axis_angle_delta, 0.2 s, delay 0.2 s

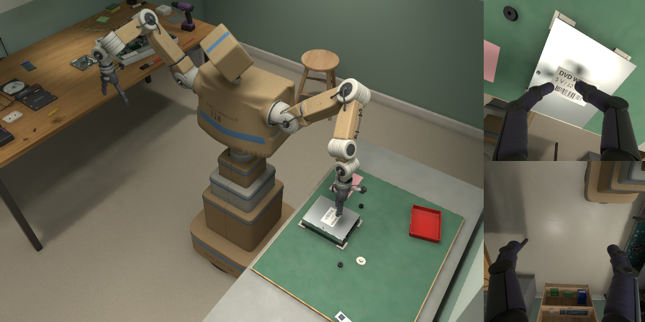R 309 -468 268, 0 0 -100, 0 100 0, 126, tips 0 -74 146, 0 74 147. L 168 583 94, 0 0 -100, 88 48 0, 30, tips 0 23 146, 0 -23 146. Base. Camera 1207 914 1386, -57 -43 -70, -59 81 -2

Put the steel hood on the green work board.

right position: 0.0 0.0 0.0; rotation: 0.80 -0.58 -0.14 0.1
left position: 2.2 -0.9 -0.1; rotation: -0.01 -0.01 -1.00 28.2; thumb: 0.0 -0.1 0.0; index: 0.0 0.0 0.0
